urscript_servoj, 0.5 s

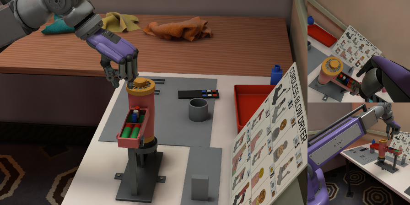R joints -5 116 73 -1 -79 1, 656 69 274, 0 0 -100, 100 8 0, 4, tips 15 31 122, 15 64 123, 7 36 87, -8 31 78, -18 32 70. Torso joints 498. Base. Camera 1076 -865 795, -31 82 -49, 94 33 -4
servoj([-0.0904, 2.0207, 0.073, -0.0102, -1.3773, 0.0111])
rq_move(244)
set_thumb([0.015, 0.031, 0.122])
set_index([0.015, 0.064, 0.123])
set_middle([0.007, 0.036, 0.087])
set_ring([-0.008, 0.031, 0.078])
set_little([-0.018, 0.032, 0.070])
set_torso([0.498])
set_base([0.000, 0.000, 0.0000])

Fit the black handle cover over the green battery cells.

servoj([-0.0904, 2.0220, 0.073, -0.0099, -1.3790, 0.0110])
rq_move(142)
set_thumb([0.015, 0.002, 0.124])
set_index([0.015, 0.095, 0.121])
set_middle([0.007, 0.036, 0.086])
set_little([-0.018, 0.033, 0.071])
set_base([0.000, 0.000, 0.0002])
